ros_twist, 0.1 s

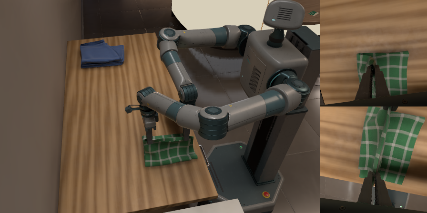R 488 141 908, 0 11 -99, -1 -99 -11, 8. L 666 128 908, 0 11 -99, -1 -99 -11, 8. Base. Camera 809 1013 1972, -16 -71 -68, -98 21 0

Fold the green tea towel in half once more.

right_twist: {linear: {x: 0.000, y: 0.012, z: -0.002}, angular: {x: -0.03, y: 0.00, z: 0.00}}
right_gripper: {position: 0.008}
left_twist: {linear: {x: 0.000, y: 0.012, z: -0.002}, angular: {x: -0.03, y: 0.00, z: 0.00}}
left_gripper: {position: 0.004}
cmd_vel: {linear: {x: 0.000, y: 0.006}, angular: {z: 0.00}}
